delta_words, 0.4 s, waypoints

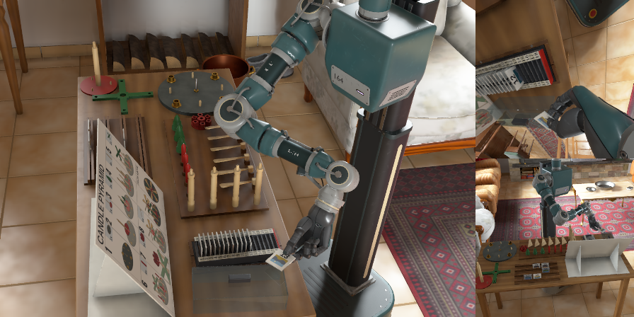R 172 1074 979, -66 19 -73, 16 98 11, 0, tips 16 38 124, 23 53 125, 6 51 125, -10 40 59, -21 39 54. Base. Camera 1155, 3 63 78, 100 -5 0

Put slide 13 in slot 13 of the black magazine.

R up 16 near 1 tipaway 0t500506498i500497499m499496498r500501498l500501498 B500500500
